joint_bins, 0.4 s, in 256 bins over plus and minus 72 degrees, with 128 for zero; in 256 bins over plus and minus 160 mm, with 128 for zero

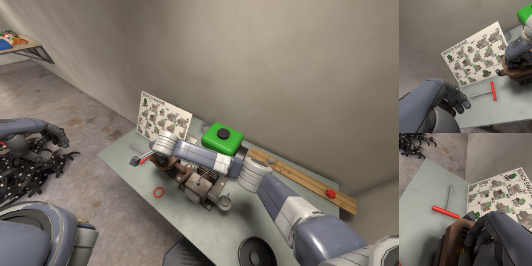R joints -17 57 -63 76 28 -75 38, 433 220 187, -1 -1 -100, 75 66 -1, 3, tips 18 33 106, 19 59 107, 7 43 69, -9 40 62, -21 40 55. L joints 97 69 -32 110 91 -114 -6, 296 437 412, 0 -1 -100, -99 17 0, 35, tips 15 -22 124, 21 -72 126, 4 -72 125, -13 -73 121, -28 -74 110. Torso joints 601. Base. Head 5 47. Camera 111 10 722, 68 5 -73, 8 -100 0

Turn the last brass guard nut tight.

134 135 131 109 187 141 30 0 128 133 128 128 124 129 127 128 132 127 128 131 128 127 131 128 128 128 128 128 128 128 94 128 128 128 128 128 128 128 128 128 128 128 128 128 128 128 128 128 128 128 128 128
